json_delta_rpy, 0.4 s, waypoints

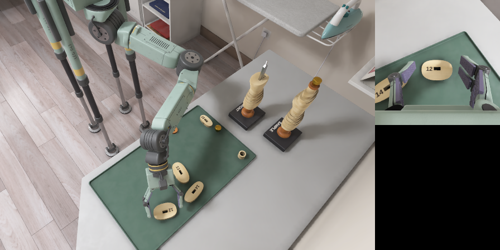R 865 -240 53, 56 -32 -76, -46 -89 4, 96. Base. Camera 1085 -377 937, -40 40 -83, 67 74 4

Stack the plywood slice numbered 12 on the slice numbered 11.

{"arm": {"position": {"x": -0.8, "y": 0.1, "z": -23.6}}, "base": {"forward": -0.1, "left": 0.0, "turn_left": 0.0}}
